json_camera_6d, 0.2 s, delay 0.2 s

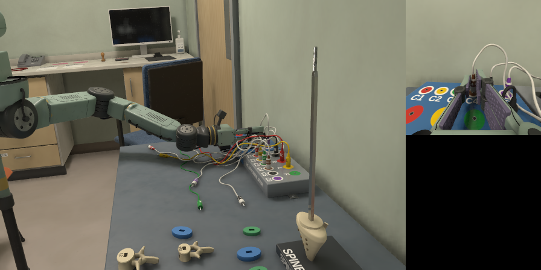R 185 -10 1289, 97 -8 21, 23 27 -94, 11. Base. Camera 1221, -6 -95 -30
{"arm": {"position": [0.185, -0.010, 1.289], "rotation": [-0.018, -0.960, -0.281, 0.229, 0.270, -0.935], "gripper": 0.011}, "base": [0.000, 0.000, 0.000]}

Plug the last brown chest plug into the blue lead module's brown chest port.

{"arm": {"position": [0.187, 0.005, 1.294], "rotation": [-0.005, -0.961, -0.278, 0.229, 0.269, -0.935], "gripper": 0.000}, "base": [0.000, 0.000, 0.000]}
